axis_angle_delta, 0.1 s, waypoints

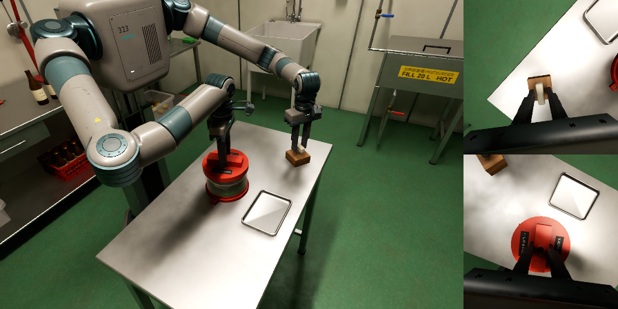R 484 -48 129, 0 0 -100, 34 -94 0, 36. L 643 221 71, 0 0 -100, -55 -84 0, 32. Camera 919 -607 700, -46 64 -62, 83 56 -5

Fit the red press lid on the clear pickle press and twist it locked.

right position: 0.0 -0.1 -0.2; rotation: 0.00 0.00 -1.00 43.7; gripper: 2.8
left position: 0.0 0.0 0.0; rotation: -0.10 -0.38 -0.92 0.7
